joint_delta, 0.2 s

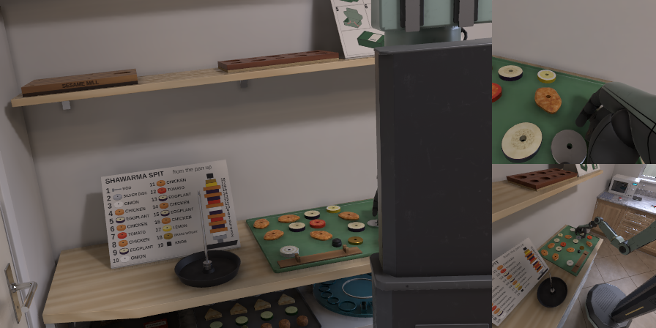R joints 10 13 90 27 -71 -9, 658 30 909, -4 36 -93, 100 8 -1, 39, tips 20 16 139, 20 96 140, 8 53 89, -13 49 79. Torso joints 748. Base. Camera -1034 226 1617, 95 13 -28, 11 -99 -9

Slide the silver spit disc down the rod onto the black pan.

R494493482501530492498t501502497i501498497m500499499r500500500 B500500500
